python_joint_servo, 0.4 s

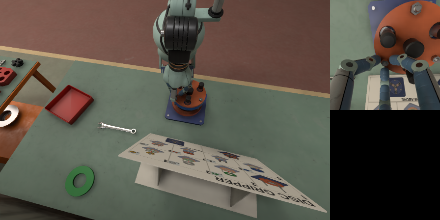R joints 5 20 97 1 53 -49, 481 -47 123, 0 0 -100, 73 69 0, 19, tips 0 -17 147, 15 9 146, -15 8 146. Torso joints 224. Base. Camera 817 -82 614, -48 -1 -88, 1 100 -2
arm.servo_j([0.096, 0.349, 1.698, 0.018, 0.919, -0.862])
arm.gripper.move(0.019)
arm.move_thumb(0.000, -0.017, 0.147)
arm.move_index(0.015, 0.009, 0.146)
arm.move_middle(-0.015, 0.008, 0.146)
torso.move(0.224)
base.move(0.000, 0.000, 0.000)

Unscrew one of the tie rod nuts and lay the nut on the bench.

arm.servo_j([0.099, 0.351, 1.696, 0.025, 0.921, -0.024])
arm.move_thumb(0.000, -0.018, 0.147)
arm.move_index(0.015, 0.010, 0.146)
arm.move_middle(-0.016, 0.008, 0.147)
